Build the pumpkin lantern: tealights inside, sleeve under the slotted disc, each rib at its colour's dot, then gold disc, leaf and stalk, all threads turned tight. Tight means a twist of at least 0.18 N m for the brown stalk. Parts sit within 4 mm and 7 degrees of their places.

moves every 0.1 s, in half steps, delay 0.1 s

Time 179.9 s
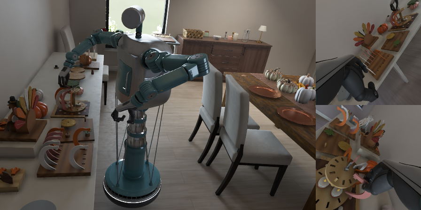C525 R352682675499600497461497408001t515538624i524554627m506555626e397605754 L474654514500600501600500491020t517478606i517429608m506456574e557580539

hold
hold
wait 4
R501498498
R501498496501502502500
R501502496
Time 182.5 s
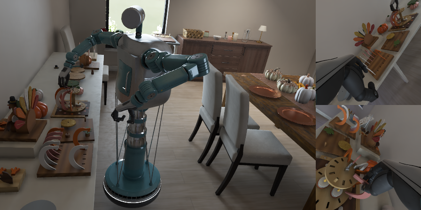C525 R352683675498600498460497408007t515535624i524557625m506558626e396606753 L474654514500600500600500491020t517478606i517429608m506456574e557580539

R503450490500498500500t500498500m500504499
R515430460501488502500m500502499
R526424426503478505500
R536436398504470507500
R540452382504466509500e443498433
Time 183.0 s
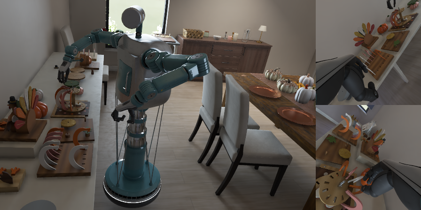C525 R356667661495600499473498404013t515533624i524561625m506561625e392604749 L475654514500600500600500491020t517478606i517429608m506456574e557580539

R544466375504462509500e436498413
R544478373503462511500e439502403
R547490372501462511500e446506394
R546498374499464510500
R541510387500472508500
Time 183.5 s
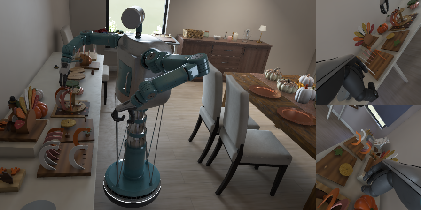C525 R368662625485599498510500400013t515533624i524561625m506561625e377605724 L474654514500600500600500491020t517478606i517429608m506456574e557580539

R533524407498480506500
R521536444
R508542477499496502500
R501528496i499500500
R499512502
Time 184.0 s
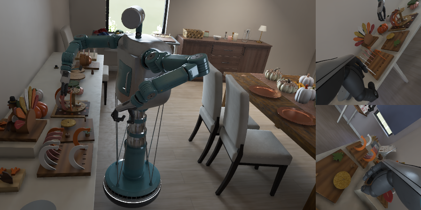C525 R372670615483599498516500401013t515533624i524561625m506561625e374610710 L474654514500600500600500491020t517478606i517429608m506456574e557580539

hold
hold
hold
B501502500
B503508500
B506517500
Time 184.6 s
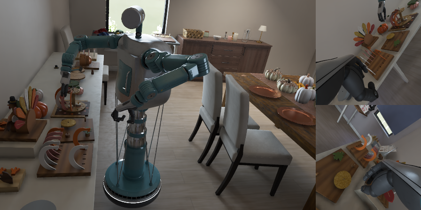C525 R372670614483599497516500401013t515533624i523561625m506561625e375610709 L475654513500600500600500491020t517478606i517429608m506456574e557580538

B509526500
B512534500
B515541500
B518547499
B519553499
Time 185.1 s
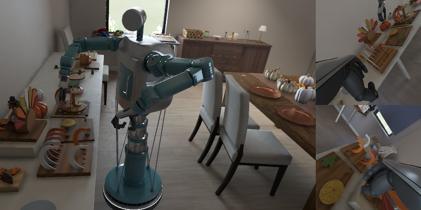C525 R375670594483599497516500401013t515533624i523561625m506561625e378610689 L478654492500600500600500490020t517478606i517429608m506456574e561580517

B521558500
B522561500
B523563500
B523564500
B523564500
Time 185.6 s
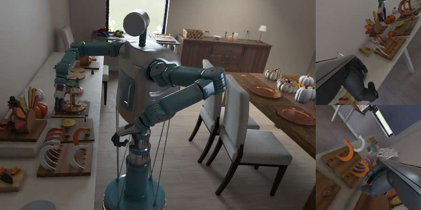C525 R381670558483599497516500401013t515533624i523561625m506561625e384610653 L484654457500600500600500490020t517478606i517429608m506456574e566580482

B523563499
B522561499
B521557500
B519552500
B517546500
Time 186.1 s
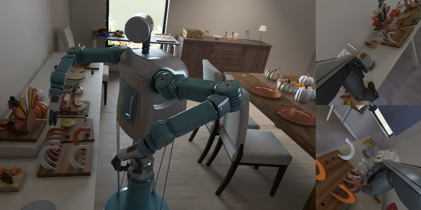C525 R387670521483599498516500401013t515533624i523561625m506561625e390610619 L490654420500600501600500490020t517478606i517429608m506456574e572580448

B514539500
B511532500
B509524500
B506516500
hold
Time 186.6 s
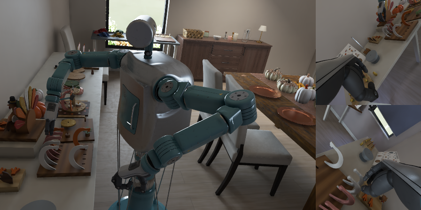C525 R390670506483599498516500401013t515533624i523561625m506561625e393610602 L492654405500600501600500490020t517478606i517429608m506456574e575580431

hold
hold
hold
hold
hold
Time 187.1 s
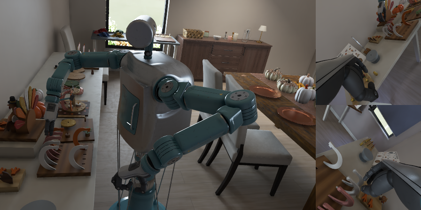C525 R390670507483599497516500401013t515533624i523561625m506561625e393610602 L492654406500600501600500490020t517478606i517429608m506456574e575580431

hold
R501504498
R502512492
R502532492500498500500
R502548494
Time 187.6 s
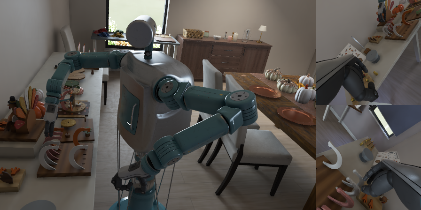C525 R390673506483599497517500401013t515533624i523561625m506561625e393611601 L492654405500600501600500490020t517478606i517429608m506456574e575580431

R501538498
R500516500
hold
hold
hold
R499512502
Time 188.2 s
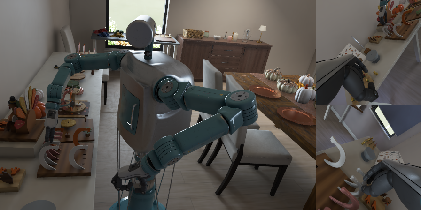C525 R390678506483599497517500401013t515533624i523561625m506561625e393614600 L492654405500600500600500490020t517478606i517429608m506456574e575580431

R501524502
R501528502
R502524501
R500516500
hold
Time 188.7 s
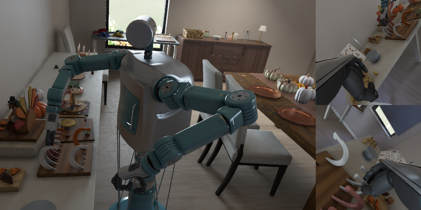C525 R390684506483599497517500401013t515533624i523561625m506561625e394617600 L492654405500600500600500490020t517478606i517429608m506456574e575580431

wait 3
Rt500505500i500495500m500495500
hold
Rt500505500i500494500m500495500
Rt500505500i500494500m500495500
Rt500503500i500494500m500495500
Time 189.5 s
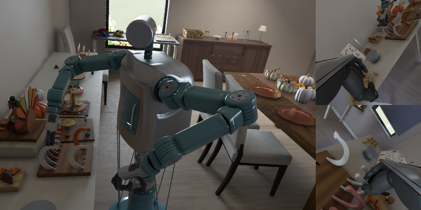C525 R390684506483599497517500401003t515537625i524556626m506556625e394617600 L492654405500600500600500490020t517478606i517429608m506456574e575580431

Ri500498499m500499499
Rt501507497i499497498m500499498
Rt501512496i499496498m500498498
R500496500t501512496i499494498m500496498
R500486500m500495498
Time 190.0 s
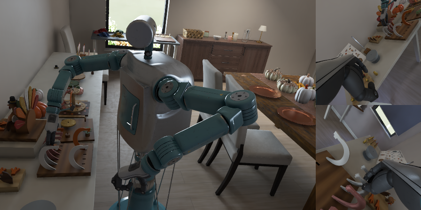C525 R390684506483599497517500401001t515539624i524555626m506555625e394617600 L492654405500600500600500490020t517478606i517429608m506456574e575580431

R498484499500502500500i498493497
hold
hold
hold
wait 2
R498474499
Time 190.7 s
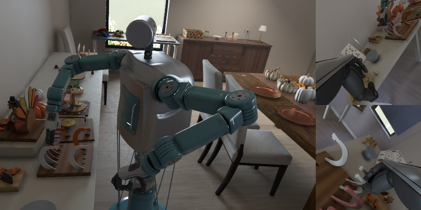C525 R390681506483599497516500401000t515539625i524554626m507555625e394616600 L492654405500600500600500490020t517478606i517429608m506456574e575580431

R496446499
R492410498e492452506
R490388497e492440508
R488372497e493436504
R489374501e497442505
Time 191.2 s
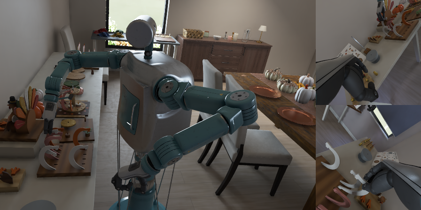C525 R388661506483599497516500401000t515539624i524554625m507555625e392604602 L492654405500600500600500490020t517478606i517429608m506456574e575580431

R490392514t502511496i499494498e500452515
R493412533e505462528
R498434570e514474564
R500444601e527478594
R502458623
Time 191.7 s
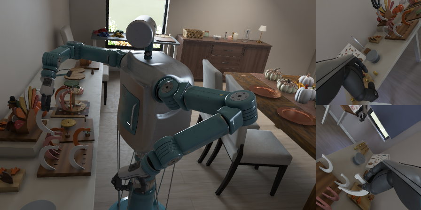C525 R387637516483599497516500401000t515539624i525554626m507555625e395595614 L492654405500600501600500490020t517478606i517429608m506456574e575580431

R501464629
R501472629
R499472628
R496474631
R493476633
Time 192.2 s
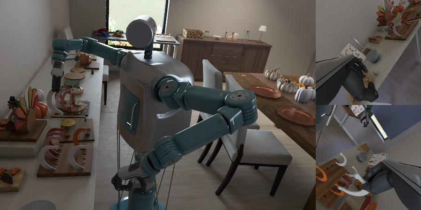C525 R387628549483598497516500401000t515539624i525554626m507555625e412595642 L492654405500600501600500490020t517478606i517429608m506456574e575580430

R493480633
R490482632
R485484633502502499500
R483484632502506501500e573514544
R479486631500516500500
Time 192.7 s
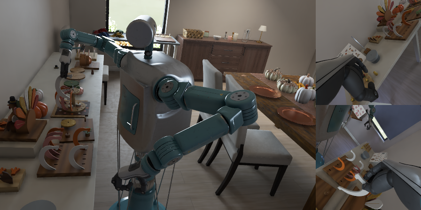C525 R385623583483599497515500401000t515539624i525554626m507555625e434597658 L492654405500600501600500490020t517478606i517429608m506456574e575580431

R477486631499526502500
R473488631501534502500t503511497
R471490631501538502500
R467492630501540502500e542508511
R464494627501540504500e527510507
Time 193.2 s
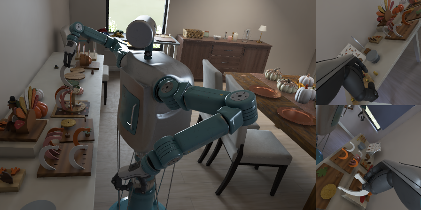C525 R379619620481598501486499401000t516539625i525554626m507555625e450600664 L492654405500600500600500490020t517478606i517429608m506456574e575580431

R458496625501538504500
R456498625501538504500
R452502624501540502500
R446502622501540502500
R443508619503540505500
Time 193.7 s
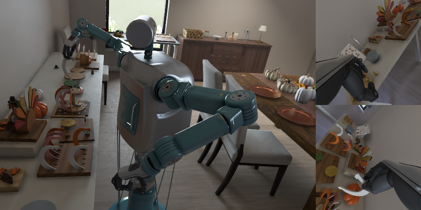C525 R368619653480598508453497412000t516539625i525554626m507555625e450599664 L492654405500600501600500490020t517478606i517429608m506456574e575580431

R441514619503540505500
R440520616503538505500
R437530610503536503500
R444550595505530503500
R455570575506522502500
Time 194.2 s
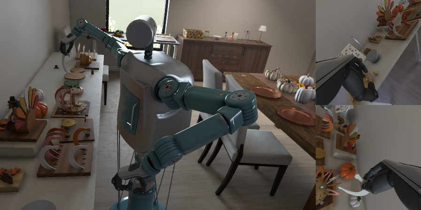C525 R355624680480597514429496429000t516539625i525554626m507555625e437597660 L492654406500600501600500490020t517478606i517429608m506456574e575580431

R476594541504512501500
R495612509
R509626490502502501500
R513632483e534530513 Le500500500
R513632481
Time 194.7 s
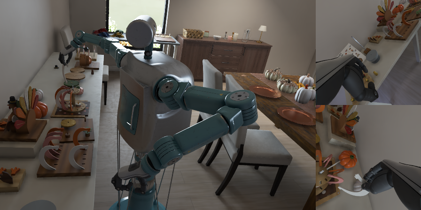C525 R352651686481597517424497435000t516539625i525554626m507555625e439601660 L492654406500600501600500490020t517478606i517429608m506456574e575580431

R513624483
R512600487
R509570490
R503540495
R501520498
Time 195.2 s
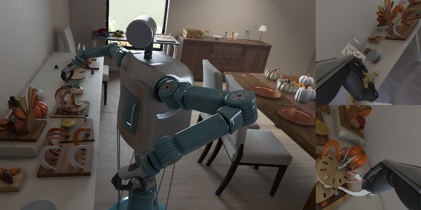C525 R355676682481597517424497435000t516539625i525554626m507555625e438606660 L492654406500600500600500490020t517478606i517429608m506456574e575580431

hold
hold
hold
hold
hold
R507504498501504502500
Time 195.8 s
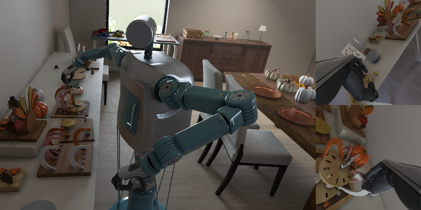C525 R355678682481597517424497435000t516539625i525554626m507555625e438606660 L492654405500600500600500490020t517478606i517429608m506456574e575580431

R514504495503506503500
R518504496503508503500
R516502496501508502500
hold
R504500499
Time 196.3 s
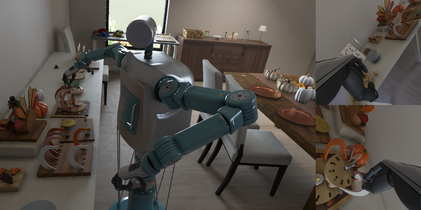C525 R358679681480596520420496439000t516539625i525554626m507555625e445606662 L492654405500600500600500490020t517478606i517429608m506456574e575580431

hold
hold
hold
hold
R498502501
R498506501
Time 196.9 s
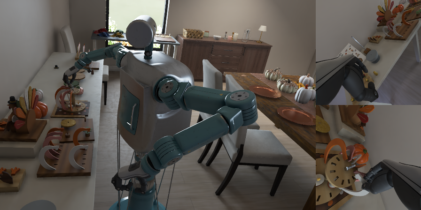C525 R358679682480596520420496439000t516539625i525554626m507555625e445606662 L492654405500600500600500490020t517478606i517429608m506456574e575580431

R498510499
hold
hold
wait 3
R502502501502500501500
R502504499
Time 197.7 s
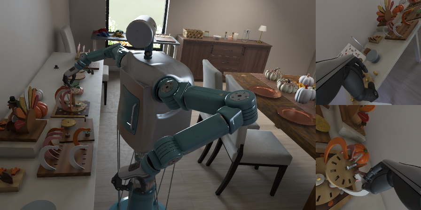C525 R358680682480596521421497439000t516539625i525554626m507555625e445606662 L492654405500600500600500490020t517478606i517429608m506456574e575580431

R501508498
R500510500
R500512500
R500512500
hold
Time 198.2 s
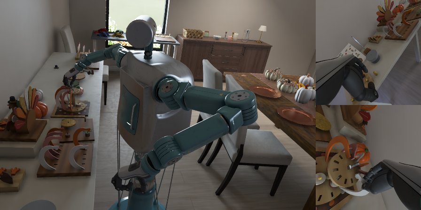C525 R358683681480596521421497439000t516539625i525554626m507555625e444607662 L492654405500600500600500490020t517478606i517429608m506456574e575580431

hold
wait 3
Rt502506498i499496499m500497499
R500498500t499500500i500499500m500499500
Rt500499500i500501500m500501500
R500498500t500499500i500502500m500502500
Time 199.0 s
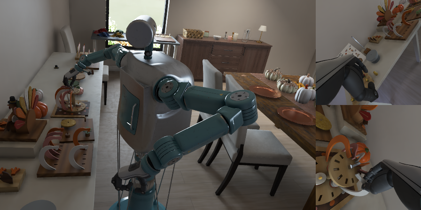C525 R358683681480596521421497439002t515538625i525555626m507555626e444607662 L492654405500600500600500490020t517478606i517429608m506456574e575580431

R500498500t500498500i500503500m500503500
R500492500t500497500i500503500m500503500
R500472500t500495500i499505500m500504500
R501444498t500497500
R502412494
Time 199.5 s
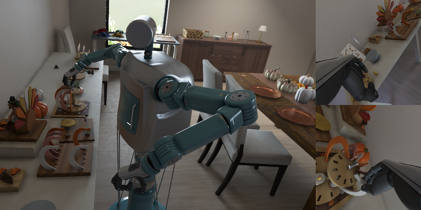C525 R358679681480596521421497439011t515533625i524560626m507560626e446605663 L492654406500600500600500490020t517478606i517429608m506456574e575580431

R502390484500498500500m499500500
R508392455498492499500t500500499i500500499
R515406421497488497500
R520426396495480495500
R521442383494474492500
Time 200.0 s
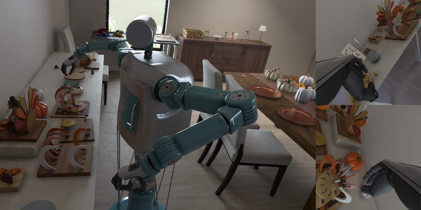C525 R361654670480596519424497435013t515533624i524561625m506561626e456594665 L492654406500600500600500490020t517478606i517429608m506456574e575580431

R521456377492470492500
R522466373492470492500
R525474370492470490500
R525480368492470490500
R523484367494470490500
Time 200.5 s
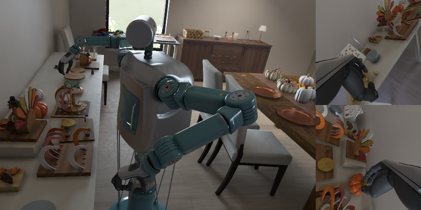C525 R366644637484598509444498417013t515533624i524561625m506561626e454591664 L492654406500600500600500490020t517478606i517429608m506456574e575580431

R523488369494470490500
R523492369495468488500
R523496369495468488500
R523500367497470489500
R523504367497470489500
